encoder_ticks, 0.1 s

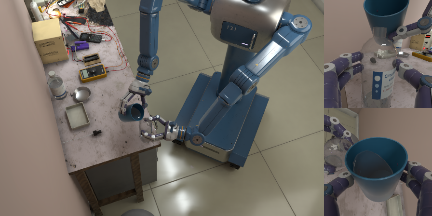R joints 140 20 116 -4 28 17, 652 -295 185, 78 1 -63, 53 -56 64, 66, tips 0 -43 145, 12 41 147, -12 41 147. L joints 80 -23 39 121 -66 -58, 650 -227 111, 27 -96 6, -96 -27 0, 50, tips 0 34 145, 12 -33 146, -12 -33 146. Torso joints 701. Camera 1338 167 1507, -49 -22 -84, -43 90 1
3636,2278,3367,2008,2369,2239,66,0,-43,145,12,41,147,-12,41,147,2962,1789,2492,3419,1294,1388,50,0,34,145,12,-33,146,-12,-33,146,701

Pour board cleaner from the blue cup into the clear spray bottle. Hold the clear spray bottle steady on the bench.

3634,2253,3371,2038,2383,2216,52,0,-21,141,12,22,144,-12,24,144,2962,1790,2492,3420,1294,1388,35,0,14,140,12,-19,143,-12,-19,143,701
